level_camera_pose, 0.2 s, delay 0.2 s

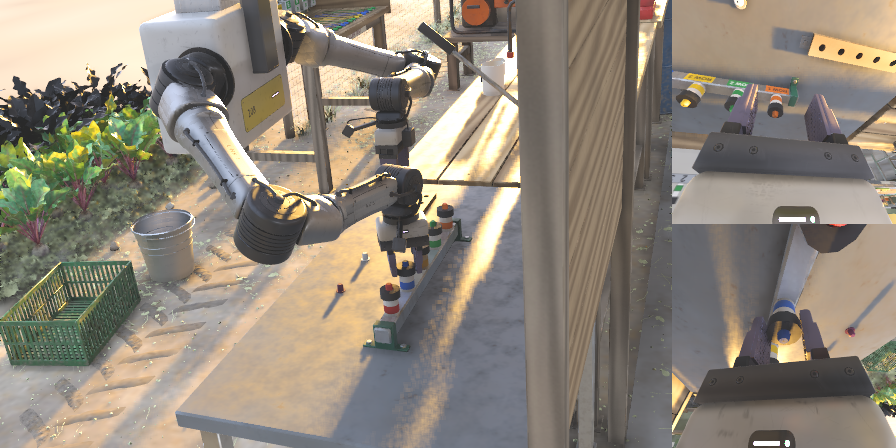R 51 737 1434, 0 100 0, -100 0 -7, 38. L 61 644 1739, 0 100 0, 38 0 92, 60. Camera 837, -5 40 91, 99 12 0
R513684609500600500400500493038 L515661685500600500538500592060

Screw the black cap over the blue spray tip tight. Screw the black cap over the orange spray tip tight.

R513684609500600500420500560026 L515661685500600500539500592060
